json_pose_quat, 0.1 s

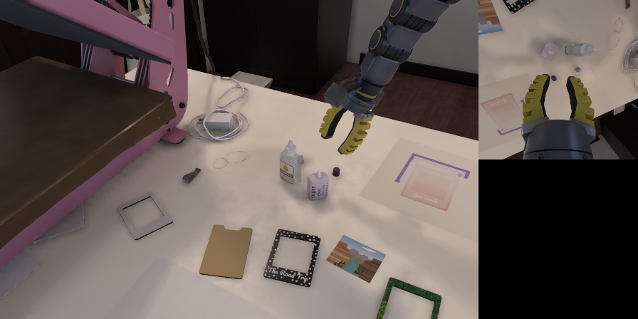R 491 97 107, 12 35 -93, 96 21 21, 29. Camera 15 448 536, 73 -26 -63, -38 -92 -7
{"arm": {"position": [0.491, 0.097, 0.107], "rotation": [0.061, -0.601, -0.776, -0.180], "gripper": 0.029}}

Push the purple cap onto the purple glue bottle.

{"arm": {"position": [0.502, 0.088, 0.089], "rotation": [0.095, -0.697, -0.688, -0.180], "gripper": 0.028}}
